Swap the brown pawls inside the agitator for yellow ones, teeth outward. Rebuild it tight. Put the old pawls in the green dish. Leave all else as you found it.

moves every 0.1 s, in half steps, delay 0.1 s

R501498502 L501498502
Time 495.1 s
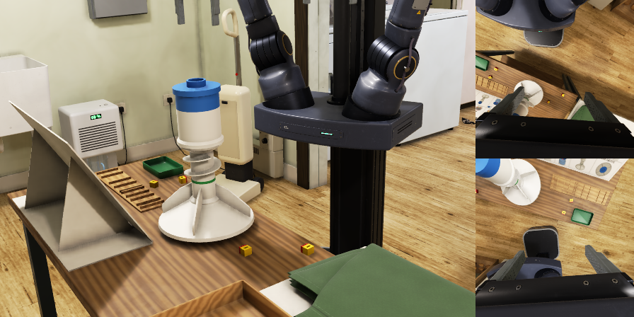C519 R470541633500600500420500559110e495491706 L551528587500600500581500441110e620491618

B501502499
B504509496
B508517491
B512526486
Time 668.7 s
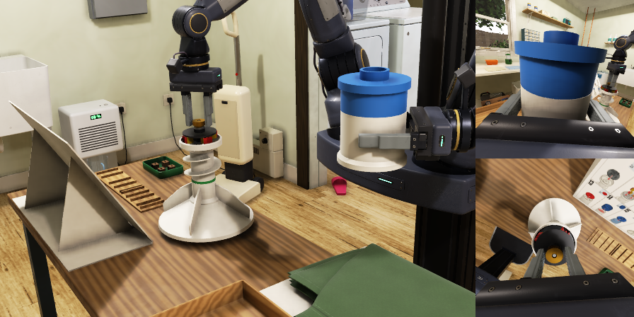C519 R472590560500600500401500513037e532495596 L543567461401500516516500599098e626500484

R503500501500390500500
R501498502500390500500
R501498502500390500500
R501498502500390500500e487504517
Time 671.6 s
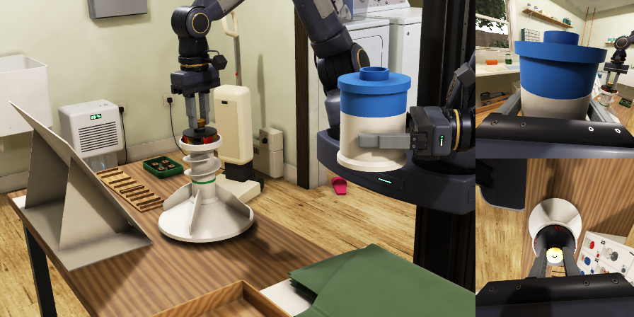C519 R472591560501600500420501440027e529496600 L543567461401500516516500599098e626500485

R501498502500604500500
R501498502500602500500
R501498502500604500500e519500470
R501498502500606500500
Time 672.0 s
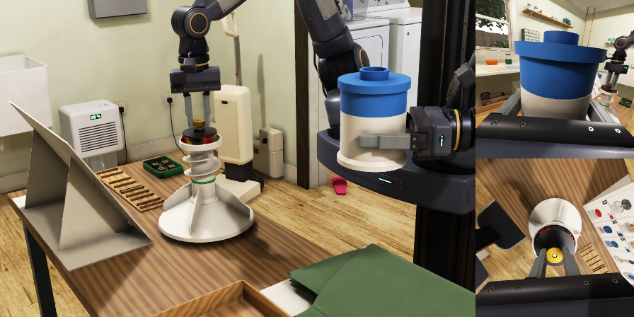C519 R472591560501600500401501513027e532495595 L543567461401500516516500599098e626500485

R501498502501604502500
R501498502500606500500
R501498502500606500500
R501498502500602500500e520506460
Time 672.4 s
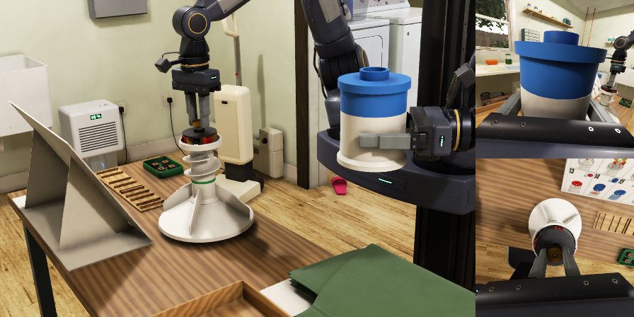C519 R472591560500600500439501579027e536496589 L543567461401500516516500599098e626500485

R501498502500584500500
R501498502500562500500
R501498502500552500500
R502498503500550500500
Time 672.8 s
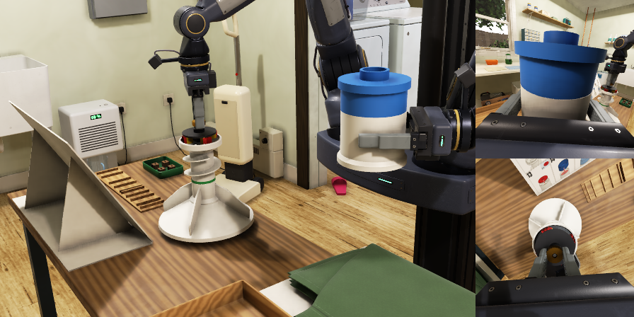C519 R472591560500600500492500600027e539497582 L543567460401500516516500599098e626500485

R501498502500552500500
R501498502500552500500
R501498502500552500500
R502498503500550500500
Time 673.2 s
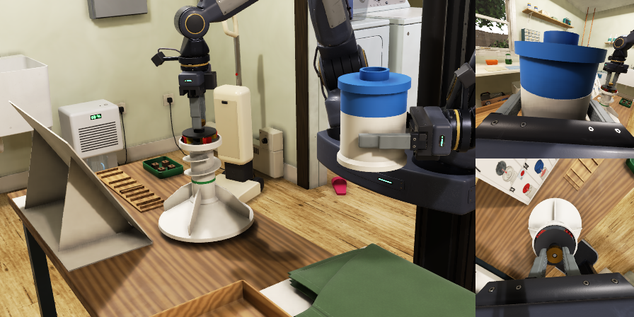C519 R472591560500600500528500596027e540498579 L543567460401500516516500599098e626500485

R502498503500542500500
R501498502500494500500
hold
hold
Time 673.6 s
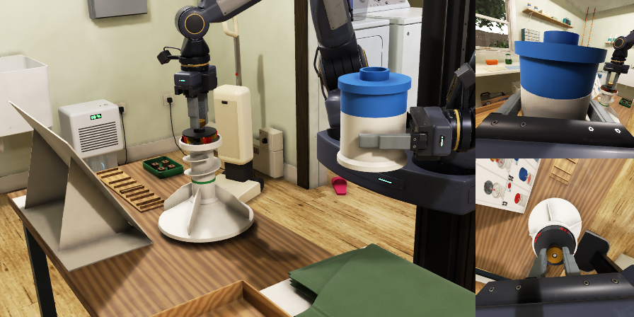C519 R472591560500600500538500592027e541498578 L543567460401500516516500599098e626500485

hold
hold
R501498502500500500517
hold
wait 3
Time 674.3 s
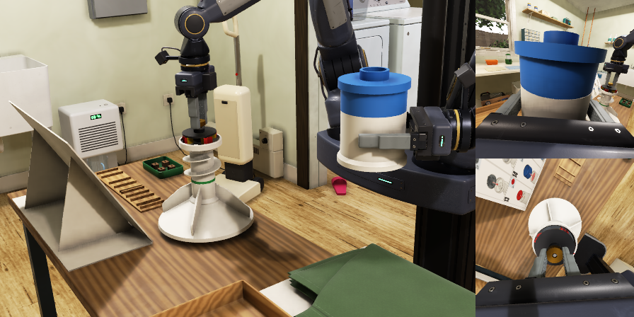C519 R472591559500600500538500592034e541498578 L543567460401500516516500599098e626500485

hold
R500496504 L500498504
R501476506 L492498514500502500500
R499454510 L482496528500506500500
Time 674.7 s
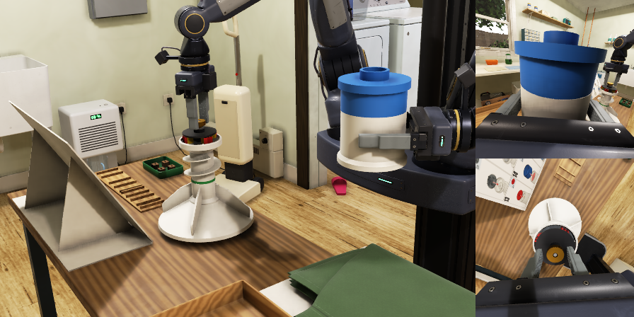C519 R472590560500600500538500592044e541498579 L543567461401500516516500599098e626500485

R490450534 L471496545500508500500
R482460563 L461498559500510500500
R473468587 L454496567500514500500
R470472598e484490543 L452498571500514500500
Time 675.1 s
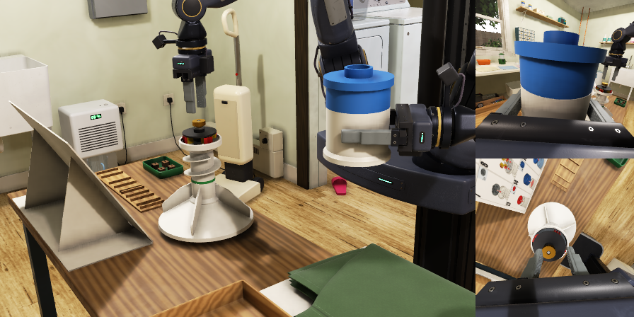C519 R469580569500600500538500592044e541495587 L536567471403500523523500597098e624500485

R470472600e483494541 L452496571500514500500
R468472601e480496540 L452496571498514501500
R470472600e477498540 L453498569498514501500
R470470600500500500500e476500538 L453498569500514500500
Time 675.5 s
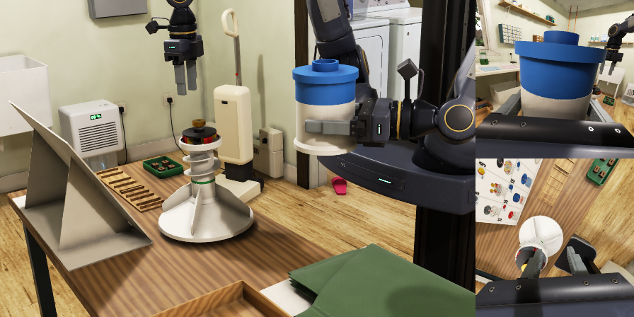C519 R462575590500600500538500593044e537493596 L525566486406500533533500594098e619501483

R470470600e474502534 L454496570500514500500
R470472600e470506532 L454496570500514500500
R470472600e468510529 L454498567500514500500
R472472597e466512525 L453498569500514500500
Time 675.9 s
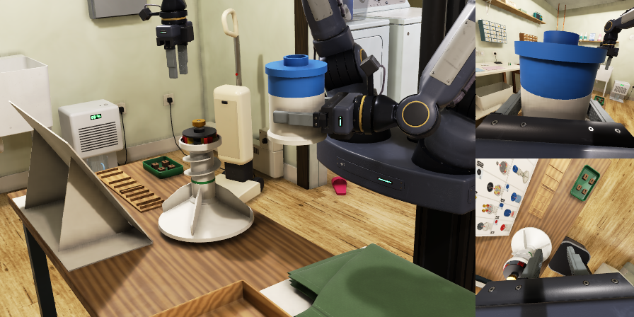C519 R456569611500600500538500592044e531494604 L515566500410500543543500590098e611502482

R484482561 L454496567500514500500
L455496569500514500500
L456498566500514500500
L456498566500514500500
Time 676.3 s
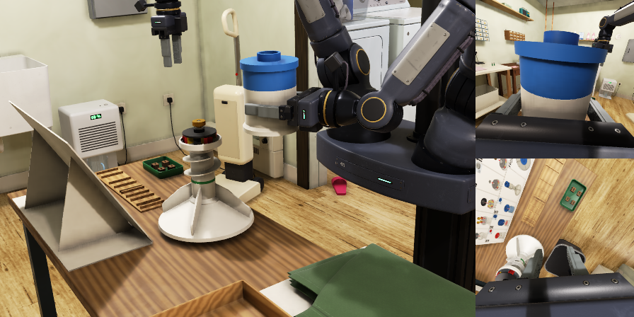C519 R452566622500600500538500593044e528495606 L504566515415501552552500585098e602505481

L454498567500514500500
R501498502 L454498567500514500500
L454496567501514502500
L456496566501514502500
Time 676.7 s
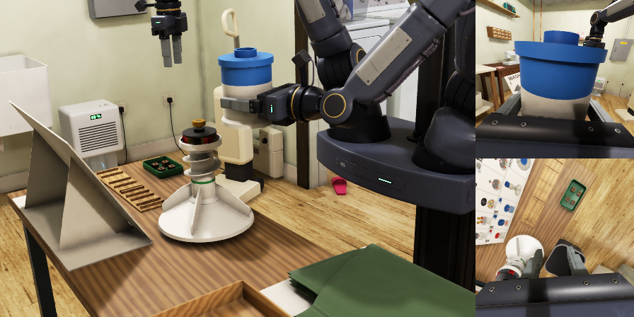C519 R452566622500600500538500592044e528495606 L493566530421501561561499579098e590509481

L456498566500514500500
L458498565500512500500
L459500563498510501500
L457500561498508501500
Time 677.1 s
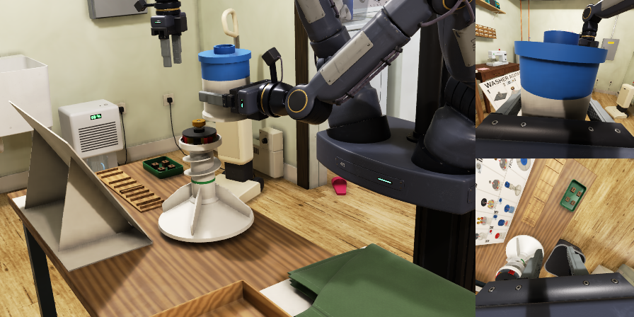C519 R452566622500600500538500592044e528495606 L483566544428500569569499572098e579513485

L457502561500508500500
L460504557
L466504549500502500500
L471504541
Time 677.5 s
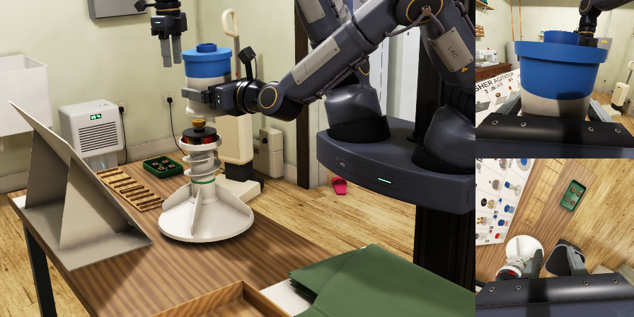C519 R452566622500600500538500592044e528495606 L474567557431501572572499569098e568518490

L475508532
L481514526
L490524515
L500534507
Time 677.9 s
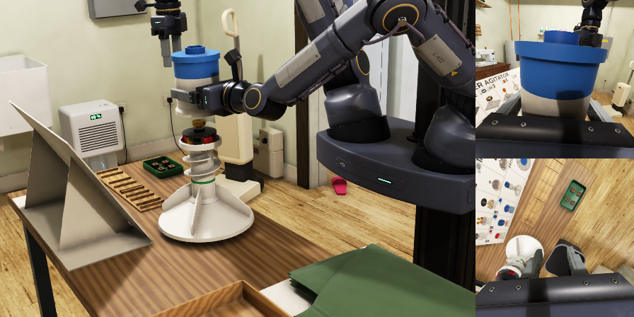C519 R452566622500600500538500592044e528495606 L468570564431501573573500569098e563522492

L503538501
L503538498
L503534498
L502530499
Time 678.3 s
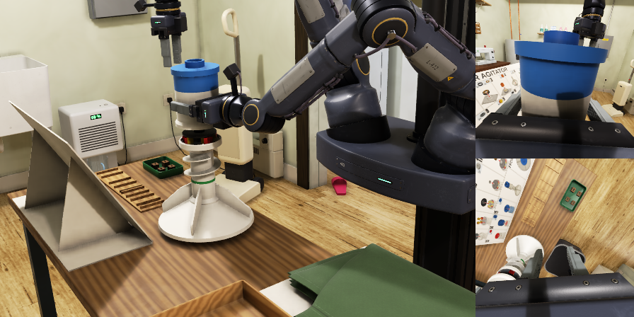C519 R452566622500600500538500592044e528495606 L468579565431501572572500569098e559527492

L503518501
hold
hold
hold
